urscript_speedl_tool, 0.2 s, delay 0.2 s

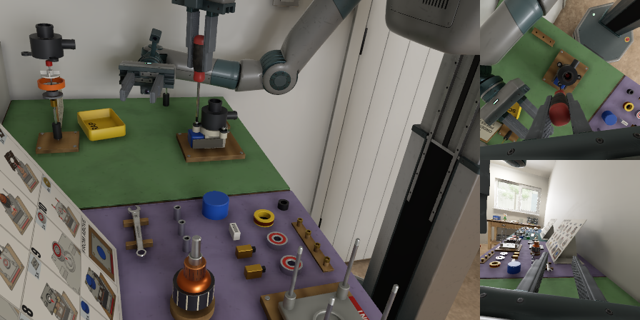R -185 332 852, 5 0 -100, -100 0 -5, 50. L -63 271 918, -1 100 0, 86 0 -51, 29. Base. Camera 484, 5 48 88, 100 -10 0

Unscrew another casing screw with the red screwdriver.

speedl(in_tool([0.000, 0.000, 0.000, 0.00, 0.00, 0.00]), a=5) # right
rq_move(155) # right
speedl(in_tool([0.003, 0.001, 0.000, -0.04, 0.01, -2.15]), a=5) # left
rq_move(252) # left
set_base([0.000, 0.000, 0.00])
